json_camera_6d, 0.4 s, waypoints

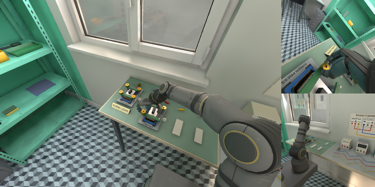R 16 102 646, 0 70 71, -94 -23 23, 19, tips 11 23 105, 18 55 105, 3 53 105. Base. Head 26 45. Camera 593, 0 -70 -71
{"arm": {"position": [0.016, 0.102, 0.646], "rotation": [-0.329, 0.674, -0.662, -0.944, -0.232, 0.234], "gripper": 0.019, "thumb": [0.011, 0.023, 0.105], "index": [0.018, 0.055, 0.105], "middle": [0.003, 0.053, 0.105]}, "base": [0.000, 0.000, 0.000], "head": [0.459, 0.794]}

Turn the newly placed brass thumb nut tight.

{"arm": {"position": [0.016, 0.103, 0.645], "rotation": [-0.911, 0.297, -0.287, -0.413, -0.649, 0.639], "gripper": 0.003, "thumb": [0.016, 0.043, 0.099], "index": [0.018, 0.043, 0.101], "middle": [0.004, 0.048, 0.103]}, "base": [0.000, 0.000, 0.000], "head": [0.457, 0.794]}
